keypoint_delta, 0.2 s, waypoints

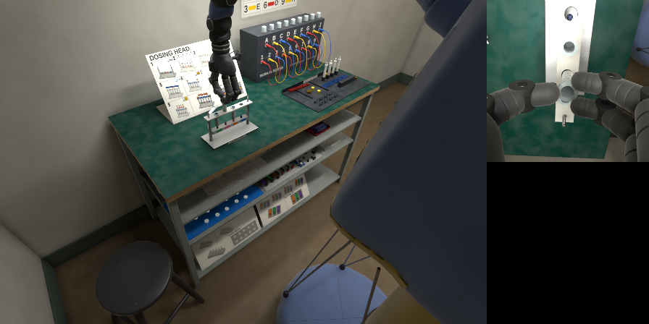R -75 495 875, 0 100 0, 61 0 -79, 11, tips 0 -20 159, 15 13 160, -15 14 161. Base. Camera 1474, 0 68 73, 100 1 0

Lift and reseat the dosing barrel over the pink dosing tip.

R500487501507501490494501507t500503499i500499499m500497498 B500500500
